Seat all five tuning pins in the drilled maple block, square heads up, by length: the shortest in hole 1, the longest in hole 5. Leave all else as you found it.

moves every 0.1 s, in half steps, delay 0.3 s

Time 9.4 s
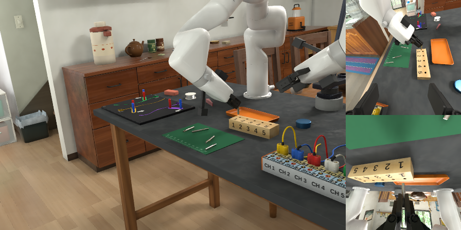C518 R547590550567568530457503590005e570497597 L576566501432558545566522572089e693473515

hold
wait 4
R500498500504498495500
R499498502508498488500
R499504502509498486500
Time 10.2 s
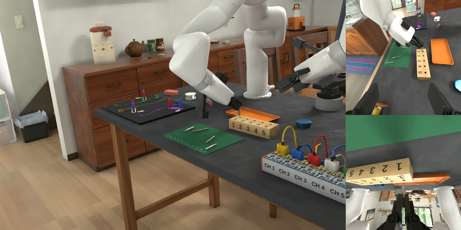C518 R547591550568566532458500591005e570499595 L576566501432557545566522572089e693473515

R497510501506498487500
R500508500
R499504502501500496500
R501500498
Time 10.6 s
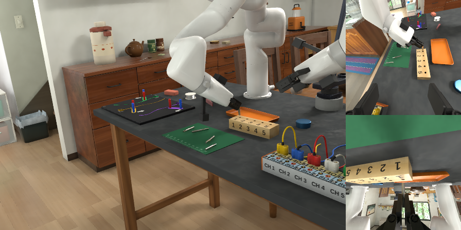C518 R547591551572560535456499590005e567503593 L576566501432557545566522572089e693473515

hold
hold
hold
hold
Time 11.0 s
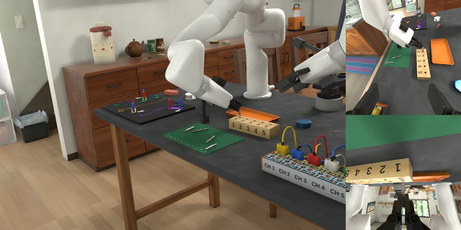C518 R547592550573558536456500590005e565505592 L576566501432557545566522572089e693473515

hold
R500504500
R500506500
R500510500
R500510500
R500510500
R500510500503500499500
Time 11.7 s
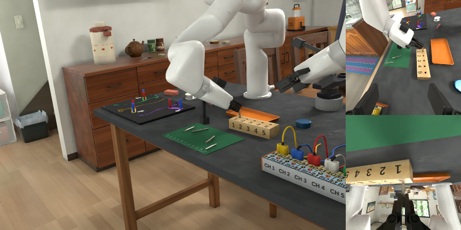C518 R547593550573558536456499590005e565505592 L576566501432557545566522572089e693473515

R500512500
R500514500
R500500500
hold
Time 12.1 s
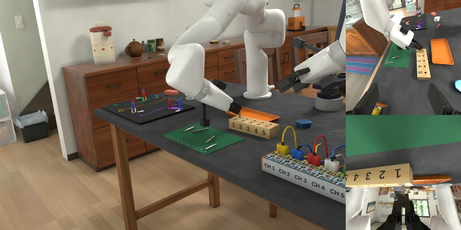C518 R547595550573557537456499590005e565506591 L576566501432557545566522572089e693473515

hold
hold
hold
hold
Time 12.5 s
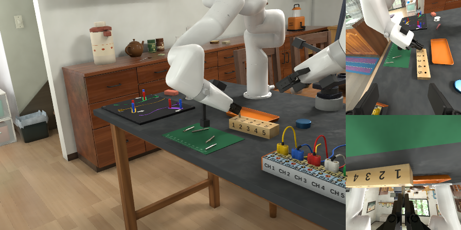C518 R547595550573557537456499590005e564507591 L576566501432557545566522572089e693473515

hold
R502498501496500507500
R503498503492500512500
R505498504490500516500
R505502504491500514500
R504504501
R502510501
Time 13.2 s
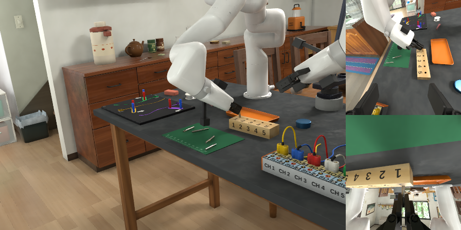C518 R547595551571561535456499590005e566504592 L576566501432557545566522572089e693473515

R500512500499500502500
R500512500
R500512500
R500512500
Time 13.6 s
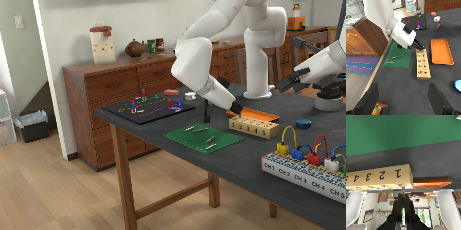C518 R548596551567566533456500590005e570500594 L576566501432557545566522572089e693473515

R500510500
R500508500
R500508500
R500500500
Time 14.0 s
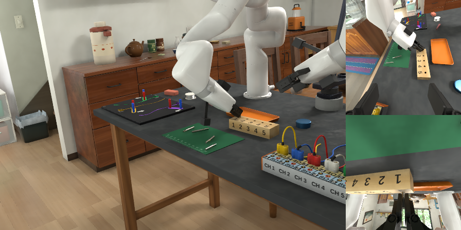C518 R548598551567567533456500590005e570501594 L576566501432557545566522572089e693473515

hold
hold
hold
hold
hold
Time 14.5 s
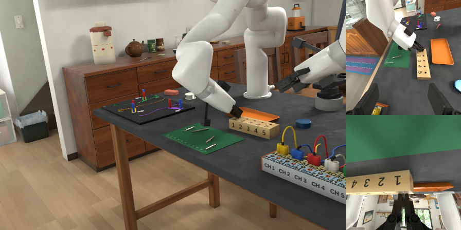C518 R548598551567567533456500590005e569501594 L576566501432557545566522572089e693473515

R500500500500500500514
hold
hold
hold
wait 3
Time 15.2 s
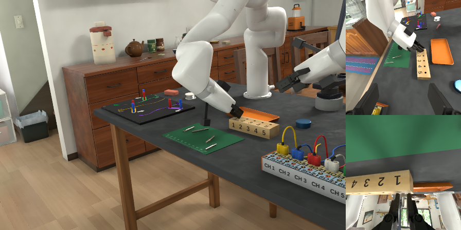C518 R548598551567567533456500590018e569501594 L576566501432557545566522572089e693473515

hold
R495488496497500503500
R487474489494498506500
R475460475485498514500
R468460464478496520500
R466466457473496525500
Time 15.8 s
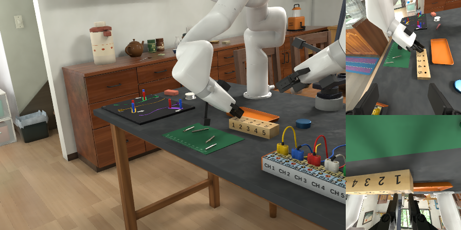C518 R548597551566568532456501590020e570500594 L576566501432557545566522572089e693473515

R467476455471496528500
R470486458473496531500
R474490459475496532500
R477496463475496532500
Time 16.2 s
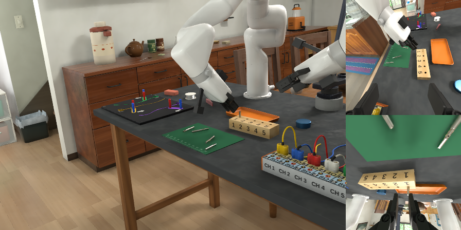C518 R541590543555581522453508588020e572494598 L576566501432557545566522572089e693473515

R477498463474496533500
R480500466474496533500
R480502466474496533500
R481504468476496534500
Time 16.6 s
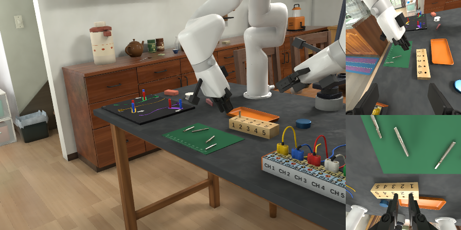C518 R536588536536593508449512585020e577488604 L576566501432557545566522572089e693473515

R483508469476496534500e530486518
R484508467475496536500
R483512469477498537500
R484516467477498537500
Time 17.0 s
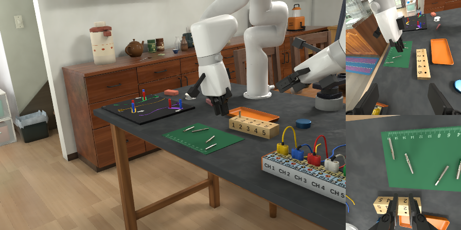C518 R531589529514599493443514581020e582484609 L576566501432557545566522572089e693473515

R484518467480496535500
R482522466480496535500
R484526465479496537500
R484534465481496538500
